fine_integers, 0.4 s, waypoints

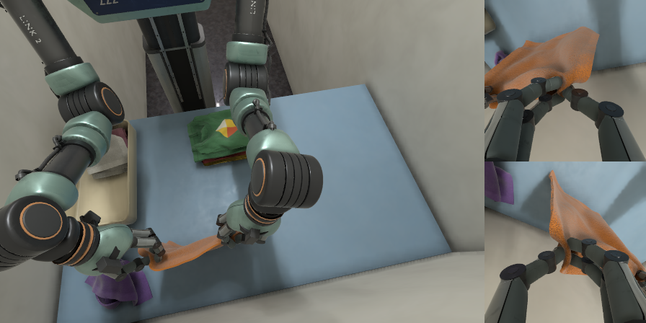R 594 -91 258, 17 31 -94, -58 80 16, 0, tips 0 -7 142, 12 9 145, -12 10 145. L 594 89 270, 16 -31 -94, 40 89 -23, 0, tips 0 4 144, 12 -12 144, -12 -7 148. Base. Camera 638 91 760, -39 8 -92, 20 98 0
59428,-9076,25821,-8496,27330,3575,0,0,-743,14204,1151,945,14542,-1151,951,14520,59384,8883,27000,5637,28396,-4064,0,0,376,14410,1151,-1163,14376,-1151,-695,14754,0,0,0

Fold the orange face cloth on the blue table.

58375,-9074,23389,-8567,27547,3797,0,0,1378,12965,1152,-1008,13596,-1151,-969,13589,58367,8900,24501,5725,28984,-4246,0,0,-2242,12646,1152,371,13711,-1152,1964,13296,23,-14,0
